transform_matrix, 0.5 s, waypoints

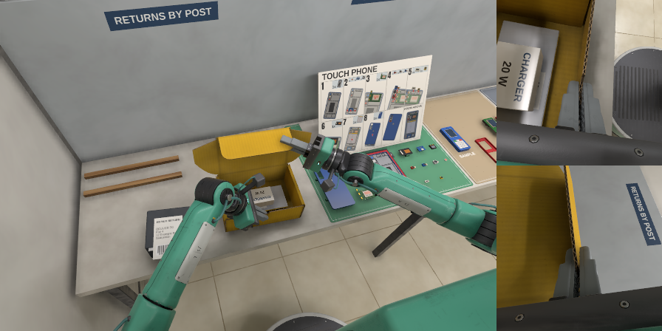R 609 26 1036, 61 79 10, -15 -1 99, 3. L 479 118 884, -4 -62 -78, -100 6 0, 3. Base. Camera 133 290 1642, 56 -19 -81, -27 -96 4
right matrix: -0.777 -0.154 0.610 0.609 0.618 -0.005 0.786 0.026 -0.118 0.988 0.099 1.036; gripper: 0.003
left matrix: -0.046 -0.998 -0.037 0.479 -0.783 0.059 -0.619 0.118 0.620 0.001 -0.785 0.884; gripper: 0.003
base: 0.000 0.000 0.000

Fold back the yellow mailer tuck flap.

right matrix: -0.776 -0.145 0.614 0.609 0.619 0.006 0.785 0.025 -0.118 0.989 0.085 1.032; gripper: 0.009
left matrix: -0.047 -0.998 -0.040 0.479 -0.783 0.061 -0.619 0.118 0.620 0.002 -0.784 0.884; gripper: 0.005
